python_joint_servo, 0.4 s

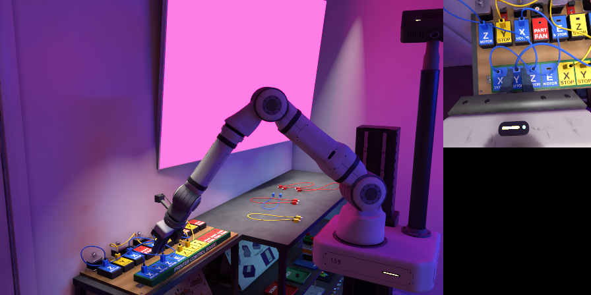R joints 54 43 102 -69 21 100, 378 -562 103, -2 -55 -84, -100 2 1, 15. Torso joints 557. Base. Camera 1327 251 654, -84 -51 -18, -52 86 0
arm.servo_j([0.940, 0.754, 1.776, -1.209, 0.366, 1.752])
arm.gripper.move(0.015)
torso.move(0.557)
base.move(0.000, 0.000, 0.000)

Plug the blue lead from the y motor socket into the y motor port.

arm.servo_j([0.942, 0.801, 1.772, -1.336, 0.347, 1.887])
arm.gripper.move(0.000)
